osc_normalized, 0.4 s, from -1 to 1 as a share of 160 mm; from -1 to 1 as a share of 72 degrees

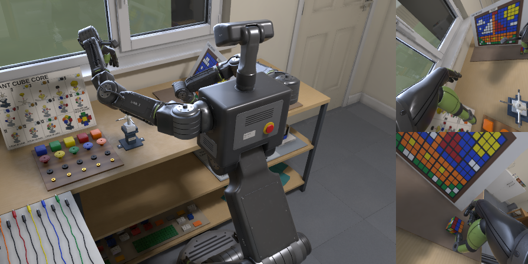R 498 -119 51, 1 0 -100, -5 -100 0, 29, tips 16 16 107, 16 77 108, 7 43 74, -10 40 66, -22 39 60. L 652 255 338, 0 -1 -100, -67 74 -1, 96, tips 15 12 123, 21 -106 124, 4 -106 125, -13 -107 122, -28 -104 102. Base. Camera -831 734 1086, 69 -44 -58, -52 -85 3

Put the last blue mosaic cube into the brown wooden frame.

[0.018, -0.009, -0.086, 0.009, -0.002, 0.000, 0.39, 0.000, 0.000, 0.000, 0.000, 0.000, 0.000, 0.000, 0.000, 0.000, 0.000, 0.000, 0.000, 0.000, 0.000, 0.000, 0.000, 0.000, 0.000, 0.000, 0.000, 0.000, -1.00, 0.000, 0.000, 0.000, 0.000, 0.000, 0.000, 0.000, 0.000, 0.000, 0.000, 0.000, 0.000, 0.000, 0.000, 0.000, 0.000, 0.000, 0.000]
